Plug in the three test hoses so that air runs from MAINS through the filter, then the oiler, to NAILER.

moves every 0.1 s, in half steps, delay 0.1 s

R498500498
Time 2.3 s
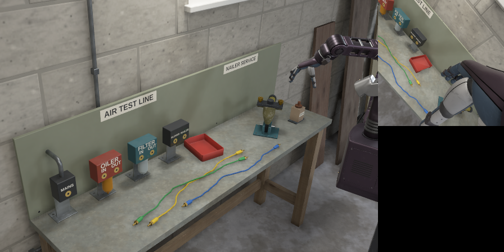C529 R618660638500600500417500555081t513490603i518589604m503590605r489590602l476588586e703631637

R498496498
R500488498e500490500
R500478498e502478502
R499468496e502464502
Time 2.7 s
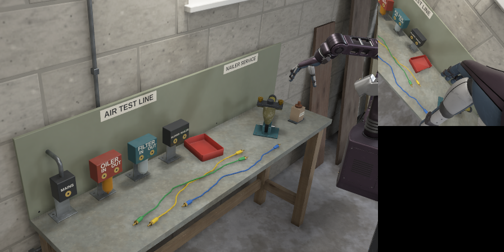C529 R618657638500600500417500555081t513490603i518589604m503590605r489590602l476588586e703628637

R497458496e500458500
R498448498e500456498
R498446498e498458498
R500452498e500458500
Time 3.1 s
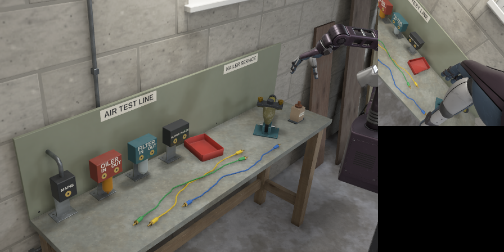C529 R618647638500600500417500555081t513490603i518589604m503590605r489590602l476588586e703619637

R500456498e500458502
R498458498e500458502
R498460498e500458502
R498458498e502458500
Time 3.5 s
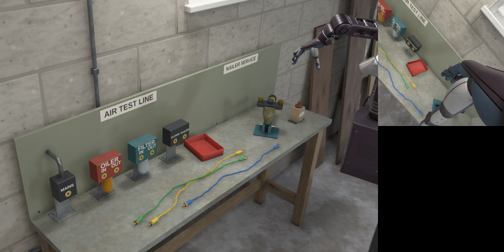C529 R618638638500600500417500555081t513490603i518589604m503590605r489590602l476588586e703611637

R500458498e502458500
R500458498e500458500
R498456498e500458502
R498458498e500458502
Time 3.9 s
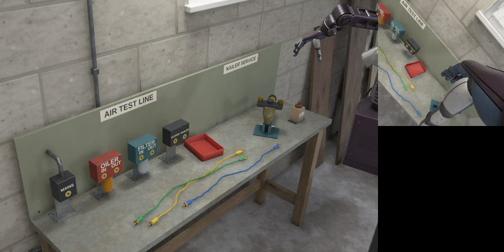C529 R618629638500600500417500555081t513490603i518589604m503590605r489590602l476588586e703602637

R497458496e500458502
R499458496e502458502
R500456498e500456500
R498456498e500456500
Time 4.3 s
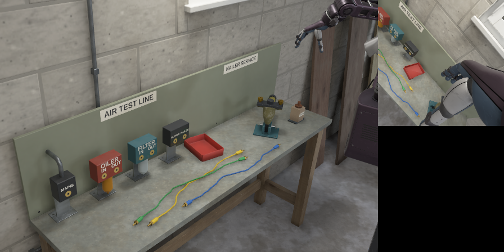C529 R618620638500600500417500555081t513490603i518589604m503590605r489590602l476588586e703593637

R498456498e500458500
R498458498e500458502
R498460498e502458502
R497466496e503460504
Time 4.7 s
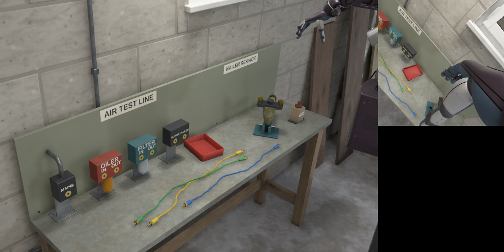C529 R618611638500600500417500555081t513490603i518589604m503590605r489590602l476588586e703584637

R499474496e503466504
R500486498e503480504
hold
R498498498
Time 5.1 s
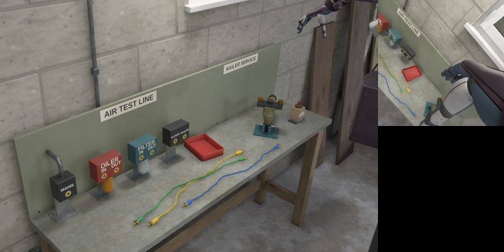C529 R618608638500600500417500555081t513490603i518589604m503590605r489590602l476588586e703579637

hold
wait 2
B501501500
B503505500
B506511501
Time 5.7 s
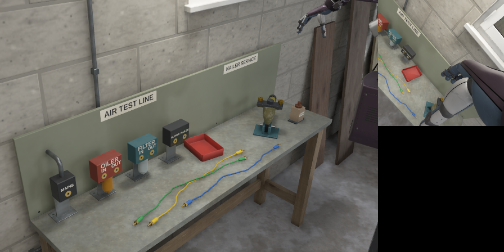C529 R618608638500600500417500555081t513490603i518589604m503590605r489590602l476588586e702579637

B510518501
B513523502
B516528502
B519533502
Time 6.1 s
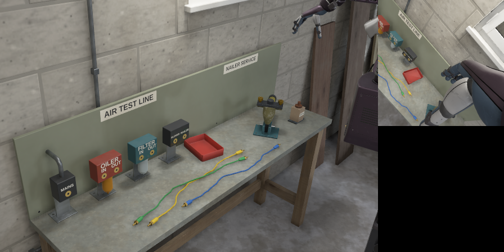C529 R609608633500600500416500555081t513490603i518589604m503590605r489590602l476588586e692578632

B522539503
B524543503
B527547503
B529551503
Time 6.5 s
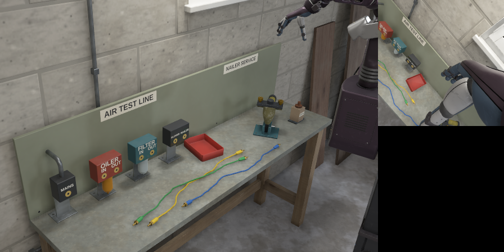C529 R591608624500600500416500554081t513490603i518589604m503590605r489590602l476588586e672579622

B531555504
B532556504
B534559505
B534560504
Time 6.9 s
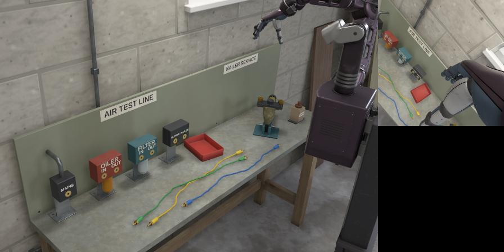C529 R565608610500600500415500553081t513490603i518589604m503590605r489590602l476588586e646579610

B535561504
B535562504
B535562505
B535563505
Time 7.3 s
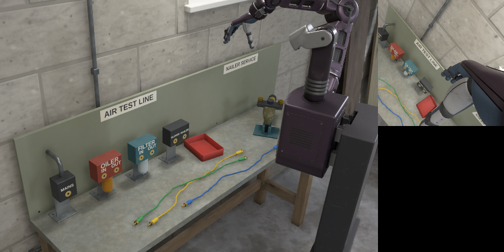C529 R536608594500600500415500552081t513490603i518589604m503590605r489590602l476588586e617579595

B535561504
B534558504
B533557504
B530554504
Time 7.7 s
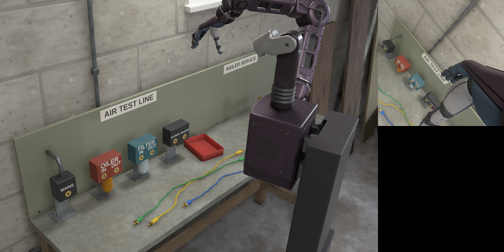C529 R508608579500600500414500551081t513490603i518589604m503590605r489590602l476588586e590579581

B529552504
B527548503
B525543503
B522538503
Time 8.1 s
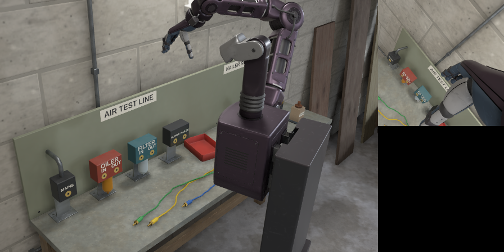C529 R483608564500600500413500550081t513490603i518589604m503590605r489590602l476588586e568579569

B519534502
B516529502
B514523502
B510517501
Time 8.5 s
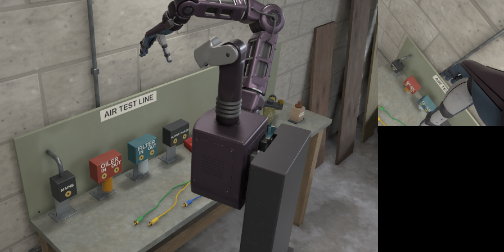C529 R471608557500600500413500549081t513490603i518589604m503590605r489590602l476588586e555579561

R502500500 B507512500
B503506500
hold
hold
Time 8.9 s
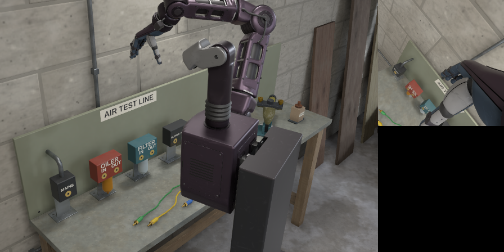C529 R466608554500600500413500549081t513490603i518589604m503590605r489590602l476588586e551579560

hold
hold
hold
hold
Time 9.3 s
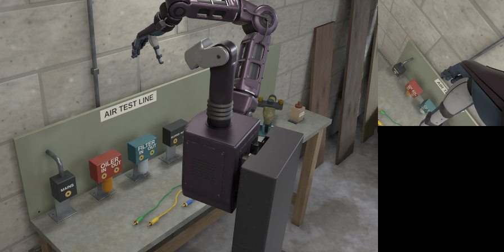C529 R467608554500600500413500549081t513490603i518589604m503590605r489590602l476588586e551579559

R502498502500502500500
R508496511498504502500
R514494520499508504500
R521492527497510507500e531512502
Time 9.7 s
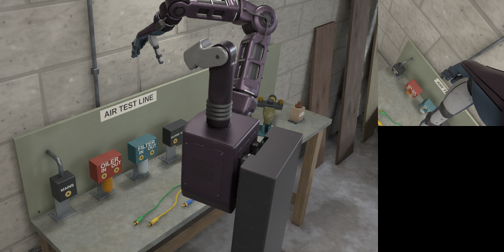C529 R468607556499600499414499551081t513490603i518589604m503590605r489590602l476588586e553580560

R531490535496514509500e543516502
R539490544496518511500e550522505
R546492551494520513500e554530508
R553496555491522516500e561538509
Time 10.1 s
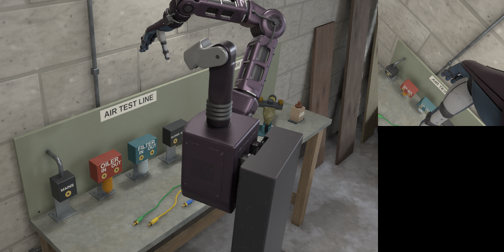C529 R475606564491600497420495560081t513490603i518589604m503590605r489590602l476588586e563584561

R558500560489524516500e563546511
R562508562485524517500e565554512
R562516560483522517500e564562517
R559526556481520518500e559570520
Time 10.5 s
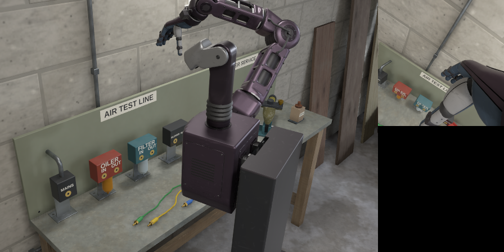C529 R487606577477597489432492573081t513490603i518589604m503590605r489590602l476588586e576595564

R550536552477518518500e551580525
R541548545475514517500e542588531
R528554540474508515500
R511560528476504515500
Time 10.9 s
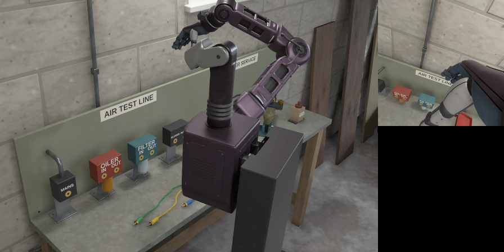C529 R498616588461589475442498581081t513490603i518589604m503590605r489590602l476588586e585613570

R493562518476498513500e501588540
R476558504477494510500e484588548
R460556491479488508500e471580550
R448550481485484505500e460566548
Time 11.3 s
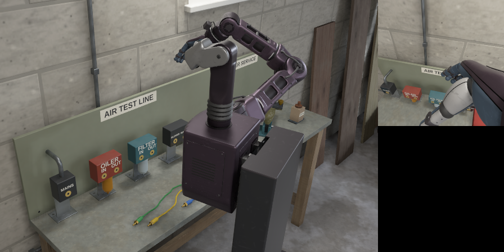C529 R495626590455580461440505580081t513490603i518589604m503590605r489590602l476588586e583631579

R439542468488482502500e448552548
R433532457494480499500e438536548
R431524448499478496500e431520543
R433518443503478495500e430506537
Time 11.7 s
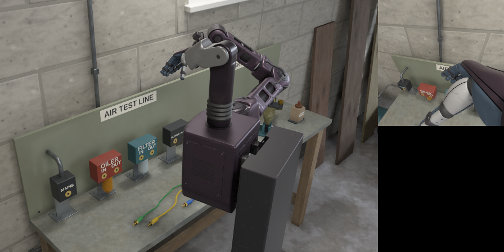C529 R483634583460576449429510570081t513490603i518589604m503590605r489590602l476588586e570639589

R436514441509478492500
R444508441513480492500e425490526
R451504442517482491500e436472518
R459502444521484490500e454440504
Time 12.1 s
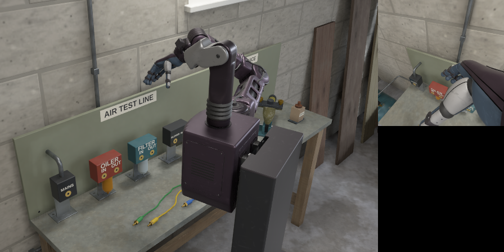C529 R471637571473582449420510559081t513490603i518589604m503590605r489590602l476588586e554636595

R469502453524488489500e465436498
R476500460524492489500e469440496
R482502467524494489500e468446494
R485502474525496491500e476448490
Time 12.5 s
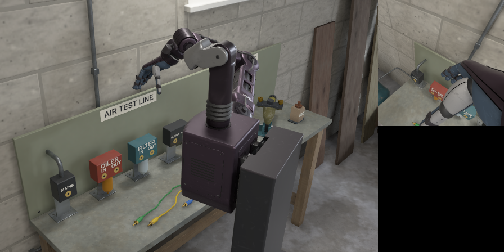C529 R465638562483591462416507554081t513490603i518589604m503590605r489590602l476588586e546624595

R490500481525498491500e481450487
R494498487521500494500e489456486
R496498491519502494500e493460485
R499498494515502495500e495466487
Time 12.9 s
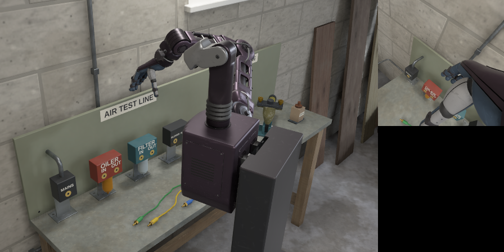C529 R463638560489597477416503554081t513490603i518589604m503590605r489590602l476588586e543614592

R499498496513502495500
R500498498510502498500e500480490
R500500498508502499500
hold
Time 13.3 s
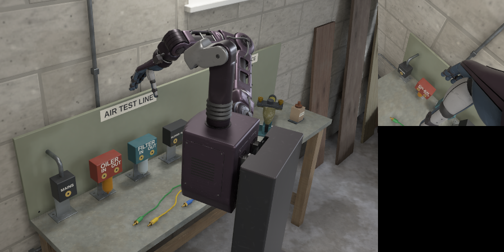C529 R463638560491599486417500555081t513490603i518589604m503590605r489590602l476588586e543609590

hold
hold
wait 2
R499500494
hold
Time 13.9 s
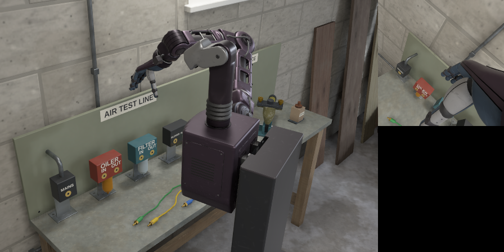C529 R463638560491599487417500556081t513490603i518589604m503590605r489590602l476588586e542609590

hold
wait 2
R496502501
R489512506502502500500
R480526514502506498500
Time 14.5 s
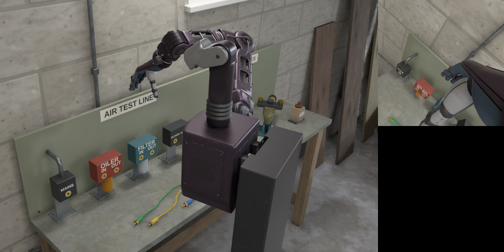C529 R463639560491599487417500556081t513490603i518589604m503590605r489590602l476588586e542609590

R472540524504508497500
R463556531506508497500e470524514
R458574536508508497500e462534517
R456594539507510495500e459540518
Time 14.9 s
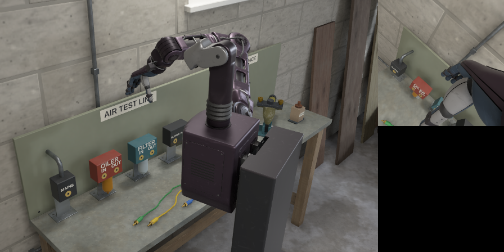C529 R457648566493599490420500560081t513490603i518589604m503590605r489590602l476588586e535613592

R459608540509510494500e456546516
R464624537511508494500e454558517
R471638532513504494500e456566516
R480650524513500494500e458574514
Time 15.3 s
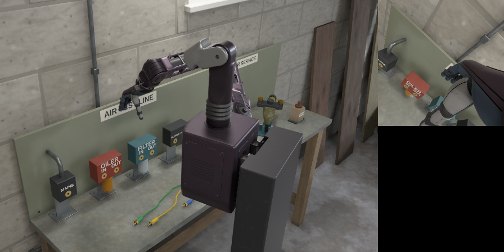C529 R449672574497600497424500565081t513490603i518589604m503590605r489590602l476588586e526624595

R490654512509498496500e463582511
R500652498504496501500e479590510
R508646486501494504500e489594506
R518638476499492504500e498590500
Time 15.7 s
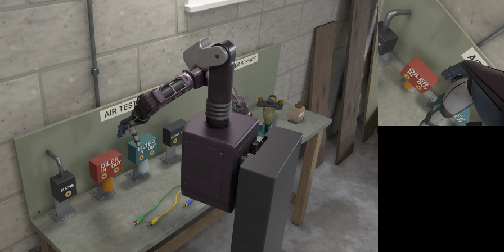C529 R447707576499600502422498563081t513490603i518589604m503590605r489590602l476588586e520642597

R527628469495492507500e506584497
R532614462489494508500e517580495
R535602461487496508500e527576493
R537588461489496508500e527566491
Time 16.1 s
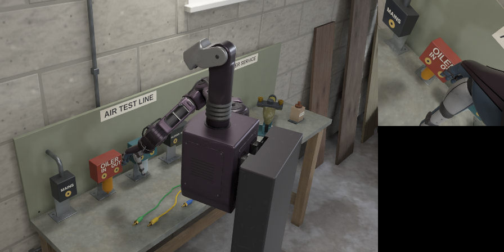C529 R452729570495600497419498559081t513490603i518589604m503590605r489590602l476588586e522659596

R538574463489494506500e529554491
R536560465491496504500
R531546470492496503500
R524534475494496501500
